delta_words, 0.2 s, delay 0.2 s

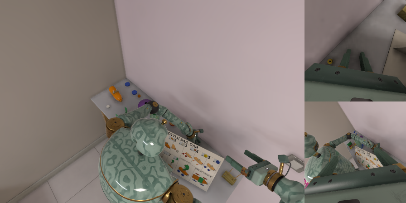R 356 675 274, -46 41 79, 88 32 34, 110. L 359 1207 591, 57 80 -17, -29 0 -96, 28. Base. Camera 1230, 0 76 65, 100 0 0

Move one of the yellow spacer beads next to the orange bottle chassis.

R right 0 L left 5 up 18 away 10 ccw 6 tipleft 2
